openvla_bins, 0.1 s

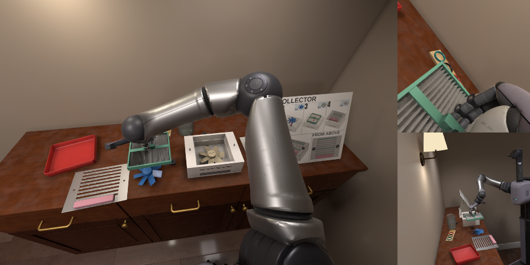R -185 47 604, 0 70 72, -16 -71 69, 7, tips 12 26 104, 21 46 106, 5 47 105, -9 35 47. Base. Head -33 46. Camera 1486, 0 -70 -72

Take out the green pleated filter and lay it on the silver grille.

110 131 125 128 128 127 0 128 128 128 128 128 128 128 128 128 128 128 128 128 128 128 128 128
